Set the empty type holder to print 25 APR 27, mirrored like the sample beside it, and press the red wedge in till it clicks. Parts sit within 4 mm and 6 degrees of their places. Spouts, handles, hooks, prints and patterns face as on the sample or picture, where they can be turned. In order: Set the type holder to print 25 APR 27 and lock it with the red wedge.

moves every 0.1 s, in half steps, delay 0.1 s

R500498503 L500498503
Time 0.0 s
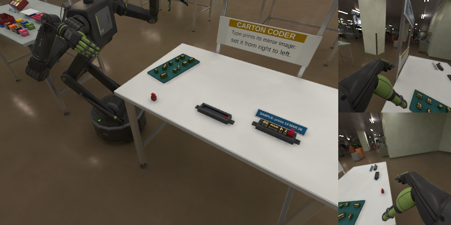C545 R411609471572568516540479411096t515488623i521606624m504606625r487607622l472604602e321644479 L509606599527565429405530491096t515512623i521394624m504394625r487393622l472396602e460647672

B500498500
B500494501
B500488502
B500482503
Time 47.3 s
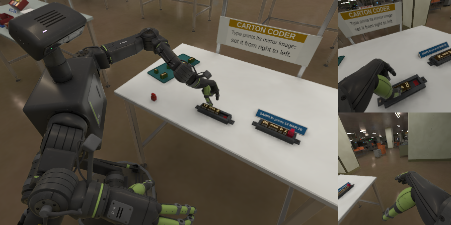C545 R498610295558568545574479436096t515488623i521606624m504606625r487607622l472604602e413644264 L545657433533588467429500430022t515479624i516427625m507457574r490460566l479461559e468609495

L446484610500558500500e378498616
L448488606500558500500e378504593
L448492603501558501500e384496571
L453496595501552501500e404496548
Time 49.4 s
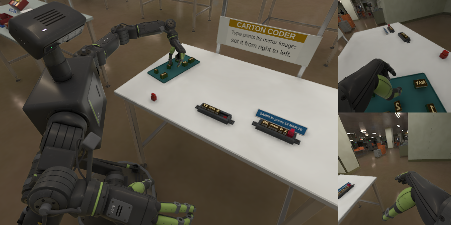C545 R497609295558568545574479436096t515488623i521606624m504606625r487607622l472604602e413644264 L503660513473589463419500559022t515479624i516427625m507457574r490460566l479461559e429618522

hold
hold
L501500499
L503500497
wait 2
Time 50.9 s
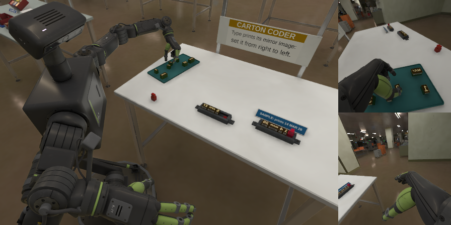C545 R497609295558568545574479436096t515488623i521606624m504606625r487607622l472604602e413644264 L495660525473589464420500560022t515479624i516427625m507457574r490460566l479461559e427618522

hold
hold
hold
L500498500
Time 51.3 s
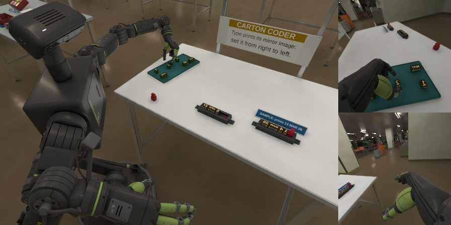C545 R497609295558568545574479436096t515488623i521606624m504606625r487607622l472604602e413644264 L494660527473589464420500561022t515479624i516427625m507457574r490460566l479461559e427618522

hold
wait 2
L503506494
L504516490
L504526493e500500500
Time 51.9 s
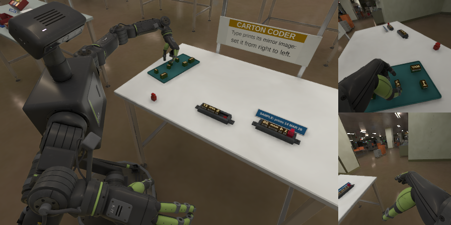C545 R497609295558568545574479436096t515488623i521606624m504606625r487607622l472604602e413644264 L495663525473589464420500561022t515479624i516427625m507457574r490460566l479461559e427618522

L501532496
L501528499
L500520500
L500508500
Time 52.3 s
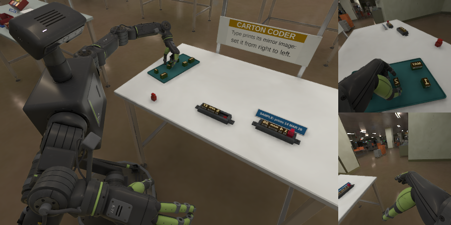C545 R497609295558568545574479436096t515488623i521606624m504606625r487607622l472604602e413644264 L495668525472589464420500561022t515479624i516427625m507457574r490460566l479461559e427619522

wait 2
Lt500496500i500503500
hold
Lt500496500
Lt499496500i499503500
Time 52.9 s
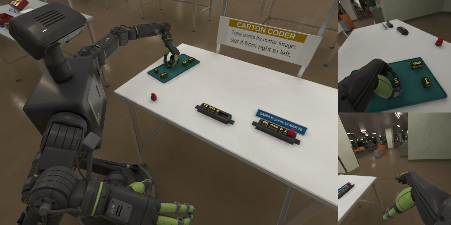C545 R497609295558568545574479436096t515488623i521606624m504606625r487607622l472604602e413644264 L495668525473589464420500560018t515476624i516430625m507457574r490460566l479461559e427619522

hold
Lt500497500i500503500
Lt500497500i500503500
Lt500497500i500503500
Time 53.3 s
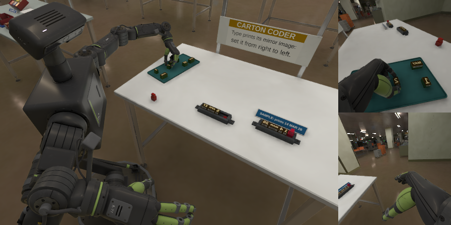C545 R497609295558568545574479436096t515488623i521606624m504606625r487607622l472604602e413644264 L495668525473589464420500560012t515472624i515433625m507457574r490460566l479461559e427619522

Lt500496500i500503500
Li500504500
Lt501494498i501506498
Lt502478492i503522492m500500498r500500498l500499498
Lt504464483i506534483m500500497r500500497l501500497
Lt505461480i507537480m500500497l501499497
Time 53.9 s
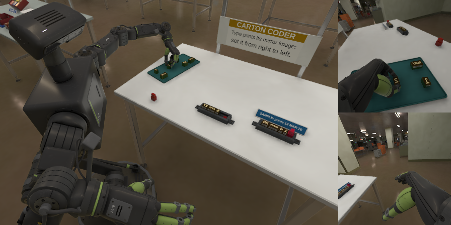C545 R497609295558568545574479436096t515488623i521606624m504606625r487607622l472604602e413644264 L495668525473589464420500560008t515469624i515436625m507457573r490460565l478461558e427619522

Lm500500497r500500497l501499497
Li507538480m500500497r500500497
Lt506463481m500500497r500500497l500500498
Lm500500497r500500497l500500498
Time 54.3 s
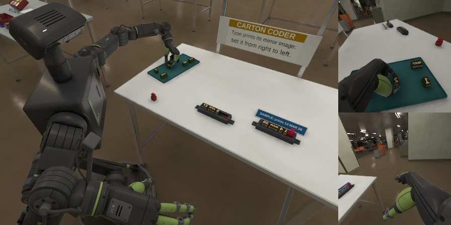C545 R497609295558568545574479436096t515488623i521606624m504606625r487607622l472604602e413644264 L495668525473589464420500560006t515467623i516435625m507456569r490460561l479460555e427619522

hold
L501492499m500500497r500499497l500499498
L501478499
L501466496m500500497l500499498
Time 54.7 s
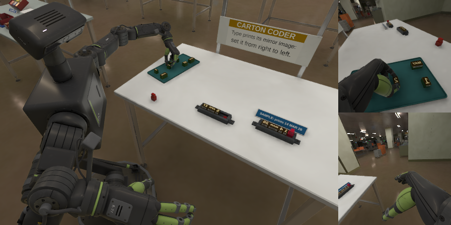C545 R497609295558568545574479436096t515488623i521606624m504606625r487607622l472604602e413644264 L495667525472589464420500561006t515467623i515436625m507456566r490460558l479459553e427619522

L506464489m500499498r499499499
L516468470500496500500
L530472445500488500500
L544476422500476500500m500499499r500499499
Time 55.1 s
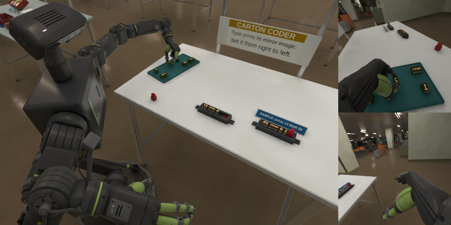C545 R497609295558568545574479436096t515488623i521606624m504606625r487607622l472604602e413644264 L497660521474589463419500558007t515467623i515436625m507455563r490459557l478459551e425617523

L551480407501462501500
L554482401501454501500
L554484398500450500500
L555488397499450499500e494488503
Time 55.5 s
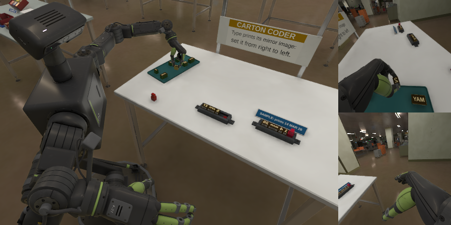C545 R497609295558568545574479436096t515488623i521606624m504606625r487607622l472604602e413644264 L509656500484589458406499533007t515467623i515436625m507455562r490458556l478459551e419616524

L557490398500450500500e516486499
L557492398500450500500e531488491
L554494401500452500500e545488489
L551494404499454499500e559484483
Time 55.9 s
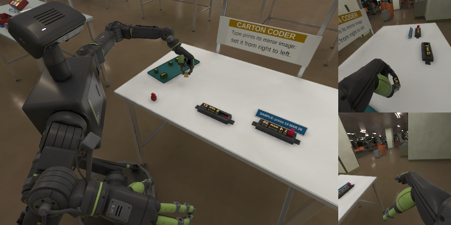C545 R497609295558568545574479436096t515488623i521606624m504606625r487607622l472604602e413644264 L521655477500589455400498497007t515467623i515436625m507455562r490458556l478459551e426613523

L552494405499454499500
L552494405500452500500
L552498402499450501500
L557498398500448500500
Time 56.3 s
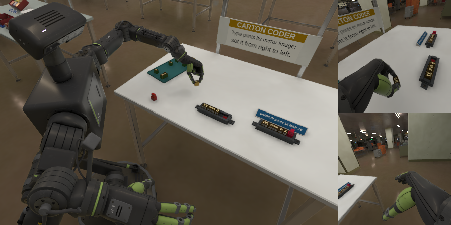C545 R497609295558568545574479436096t515488623i521606624m504606625r487607622l472604602e413644264 L533654456515589458407498463007t515467623i515436625m507455562r490458556l478459551e446610514

L557500398500448500500e620490408
L555500397499450499500e614488391
L552502400499454499500e600494383
L548506409499462501500e583498380
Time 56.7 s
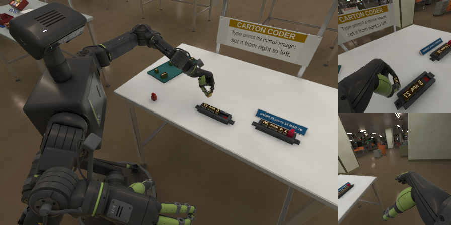C545 R498609295558568545574479436096t515488623i521606624m504606625r487607622l472604602e413644264 L546655433530589466427498431007t515467623i515436625m507455562r490458556l478459551e470609491

L540510424500474500500
L530510442499486499500
L520508463
L511508480
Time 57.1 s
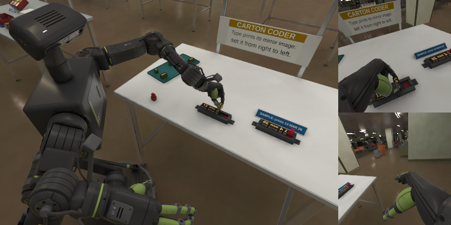C545 R498610295558568545574479436096t515488623i521606624m504606625r487607622l472604602e413644264 L555657417535589471440497420007t515467623i515436625m507455562r490458556l478459551e480610474

L503504492
hold
hold
hold
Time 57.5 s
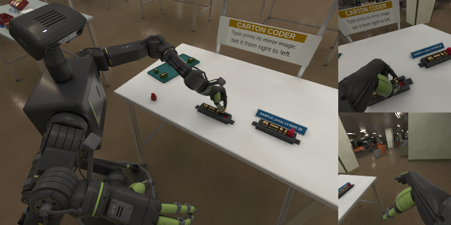C545 R498609295558568545574479436096t515488623i521606624m504606625r487607622l472604602e413644264 L556658415535589471440497420007t515467623i515436625m507455562r490458556l478459551e480611473

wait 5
L496496504
hold
hold
L499498501
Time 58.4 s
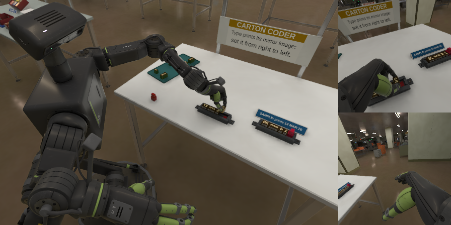C545 R498609295558568545574479436096t515488623i521606624m504606625r487607622l472604602e413644264 L556658416535589471440497420007t515467623i515436625m507455562r490458556l478459551e480611473

L497502503501498499500
L496508504503496497500
L496516504503496497500
L497522503
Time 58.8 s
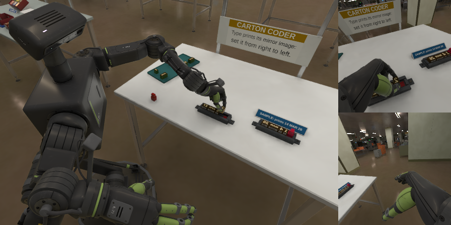C545 R498609295558568545574479436096t515488623i521606624m504606625r487607622l472604602e413644264 L555660416537589473442500419007t515467623i515436625m507455562r490458556l478459551e480612473

L496524501
L494522503
L496516504
L496510504
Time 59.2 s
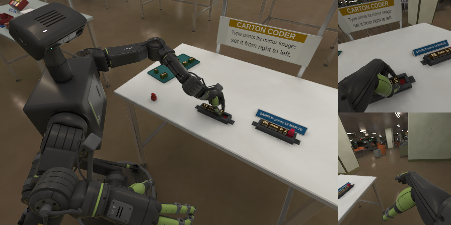C545 R498609295558568545574479436096t515488623i521606624m504606625r487607622l472604602e413644264 L555665416537589473442500419007t515467623i515436625m507455562r490458556l478459551e480615473

hold
L497500503
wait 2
Lt504471488i506530487
Lt501490497i502511497
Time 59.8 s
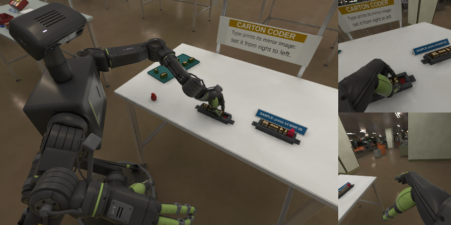C545 R498609295558568545574479436096t515488623i521606624m504606625r487607622l472604602e413644264 L555666416537589473442500419007t515467623i515436625m507455562r490458556l478459551e480615473

Lt500501500i500499500
Lt500503500i500497500
Lt500504500i500495500
Lt500509500i500493500m500501505r500500503l500500503
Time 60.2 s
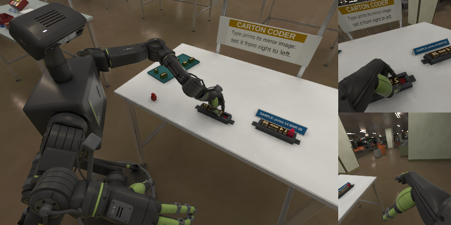C545 R498609295558568545574479436096t515488623i521606624m504606625r487607622l472604602e413644264 L555666417537589473442500419012t515471624i515433625m507455562r490458556l478459551e480615473

Lm500502507r500501504l500501503
Lt500505500i500499500m499501508r500502507l501502506
Lm499500506
Lm500500505r500501505l500500503
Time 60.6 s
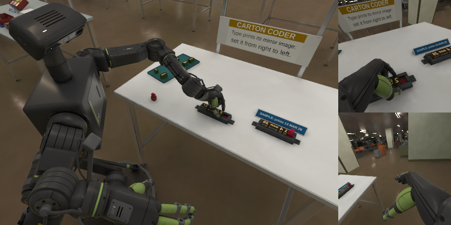C545 R498609295558568545574479436096t515488623i521606624m504606625r487607622l472604602e413644264 L555666417537589473442500419021t515478624i515428625m506456570r490460562l479460556e480615473

Lm500500502r500500502l500500502
Lm500500502r500500502l500500502
L499496501
L499486501e501488496
L496472504e500476500
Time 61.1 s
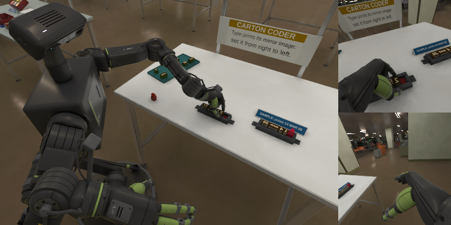C545 R498609295558568545574479436096t515488623i521606624m504606625r487607622l472604602e413644264 L555666417537589473442500419021t515478624i515429625m506456574r490460566l479461559e480614473

L482464510500504500500e492476520
L463462520500510500500
L443464531501528501500
L428470541501548501500
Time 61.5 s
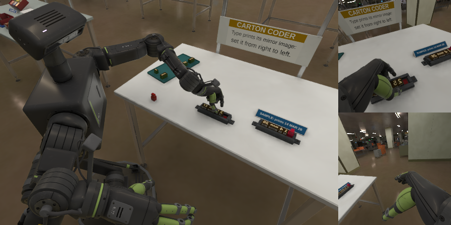C545 R498610295558568545574479436096t515488623i521606624m504606625r487607622l472604602e413644264 L549658419535589471437500422021t515478624i515429625m506456574r490460566l479461559e476610483

L419476544501558504500
L418480542503560503500e419488598
L419484541501560501500e411488589
L419488541503560503500
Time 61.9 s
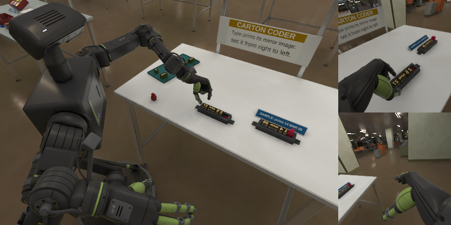C545 R497609295558568545574479436096t515488623i521606624m504606625r487607622l472604602e413644264 L531654428519590461410500456021t515478624i515429625m506456574r490460566l479461559e458607505

L419490544503562503500
L419492544501562501500
L421494542503562500500
L419496541503562500500
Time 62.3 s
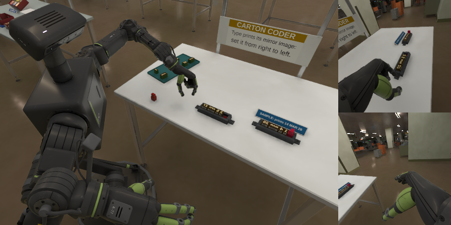C545 R497609295558568545574479436096t515488623i521606624m504606625r487607622l472604602e413644264 L513652437499591459400500501021t515478624i515429625m506456574r490460566l479461559e437609518

L419498541503562500500
L421500540503562500500
L422504538501558501500
L425508538501554501500
